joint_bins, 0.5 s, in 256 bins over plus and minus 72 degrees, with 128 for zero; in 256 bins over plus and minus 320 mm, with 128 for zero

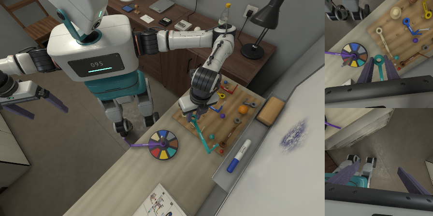R joints 128 61 -88 128 -53 105 -107, 283 -234 275, 0 0 -100, 0 -100 0, 128. L joints 114 70 -96 109 103 -103 48, 401 354 201, 0 1 -100, -13 99 1, 33. Torso joints 367. Base. Camera 636 200 785, -47 5 -88, 19 98 -5

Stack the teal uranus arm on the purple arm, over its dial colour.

128 128 128 128 128 128 128 255 124 91 126 121 132 142 198 0 128 128 128 128
